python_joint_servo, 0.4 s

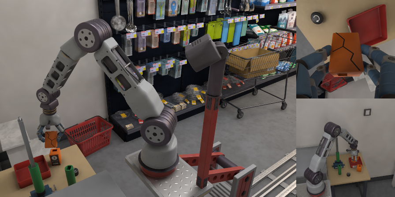R joints 52 31 111 0 28 -32, 621 -439 207, 10 -13 -99, 93 -33 13, 47, tips 19 -30 146, 18 32 146, -18 32 146, -18 -31 146. Torso joints 410. Camera 770 646 926, -50 -74 -46, -83 56 0
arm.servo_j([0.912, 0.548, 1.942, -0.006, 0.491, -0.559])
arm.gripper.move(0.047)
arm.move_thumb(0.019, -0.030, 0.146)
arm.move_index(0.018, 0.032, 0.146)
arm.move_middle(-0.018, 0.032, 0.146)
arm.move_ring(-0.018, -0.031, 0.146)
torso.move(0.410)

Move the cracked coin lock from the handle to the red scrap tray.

arm.servo_j([0.846, 0.619, 1.996, -0.040, 0.093, -1.025])
arm.gripper.move(0.032)
arm.move_thumb(0.018, 0.002, 0.132)
arm.move_index(0.018, -0.014, 0.123)
arm.move_middle(-0.018, -0.015, 0.124)
arm.move_ring(-0.018, 0.014, 0.124)
